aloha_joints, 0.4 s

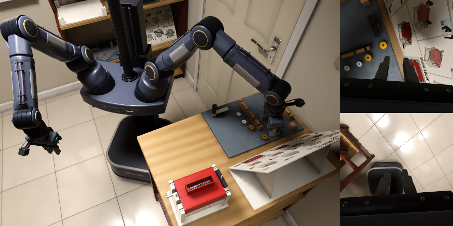R joints -17 37 -8 91 -18 57 17, 503 -149 112, 0 0 -100, 5 -100 0, 24. L joints 54 22 -12 71 -12 60 40, 260 712 156, -3 20 -98, 98 18 0, 28. Torso joints 499. Base. Camera 875 444 969, -60 -15 -79, -21 98 -3
[0.945, 0.389, -0.204, 1.241, -0.217, 1.041, 0.702, 0.25, -0.289, 0.643, -0.143, 1.585, -0.311, 1.000, 0.304, 0.21, 0.499, 0.000, 0.000, 0.000]

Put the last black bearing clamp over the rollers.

[1.096, 0.493, -0.229, 1.125, -0.153, 1.050, 0.829, 0.25, -0.290, 0.642, -0.142, 1.584, -0.311, 1.002, 0.304, 0.21, 0.498, 0.000, 0.000, 0.000]
